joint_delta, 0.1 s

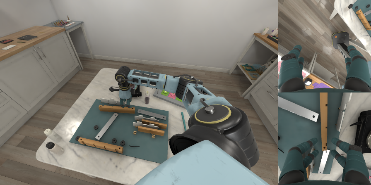R joints 48 53 -54 94 -114 92 -100, 489 -301 106, 0 0 -100, 67 -75 0, 34, tips 19 -25 131, 19 25 131, -19 25 131, -19 -24 131. L joints 169 69 -135 103 120 -115 109, 358 371 475, 0 0 -100, -19 -98 0, 112, tips 19 66 131, 19 -66 131, -19 -66 131, -19 66 131. Torso joints 813. Base. Head -43 46. Camera 112 -55 654, 51 -48 -71, -68 -73 0

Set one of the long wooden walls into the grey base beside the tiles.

R555385473382463509492499i500500500m500500500r500500500 L501501500501501499501500 B500500500
